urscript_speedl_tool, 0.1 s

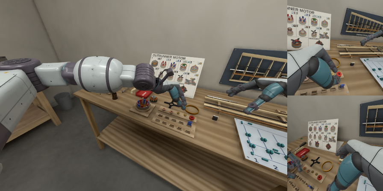R 413 256 366, -66 74 15, 24 1 97, 119, tips 21 -14 152, 30 130 154, 6 130 155. L 196 312 407, 58 75 -31, -44 -2 -90, 3, tips 21 -41 153, 24 -75 155, 8 -54 93. Base. Head 29 32. Camera 434, 0 54 84, 100 0 0

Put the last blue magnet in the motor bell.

speedl(in_tool([0.000, 0.000, 0.000, 0.00, 0.00, 0.00]), a=5) # right
rq_move(0) # right
set_thumb([0.000, 0.000, 0.000]) # right
set_index([0.000, 0.000, 0.000]) # right
set_middle([0.000, 0.000, 0.000]) # right
speedl(in_tool([-0.012, 0.024, 0.164, 0.27, 0.09, -0.24]), a=5) # left
rq_move(248) # left
set_thumb([0.000, 0.000, 0.000]) # left
set_index([0.000, 0.000, 0.000]) # left
set_middle([0.000, 0.000, 0.000]) # left
set_base([0.000, 0.000, 0.00])
set_head([0.00, 0.00])
